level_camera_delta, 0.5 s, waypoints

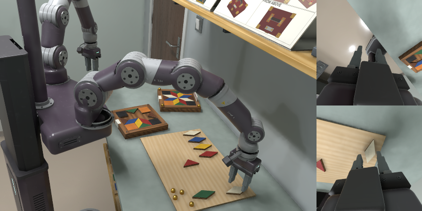R 327 708 761, -1 100 0, 68 1 -73, 43. L -317 596 1451, 1 100 1, 82 0 -57, 42. Base. Camera 756, 3 48 88, 100 -6 0

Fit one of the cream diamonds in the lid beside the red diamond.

R503508497500501499500 L500500500500501501500 B500500500
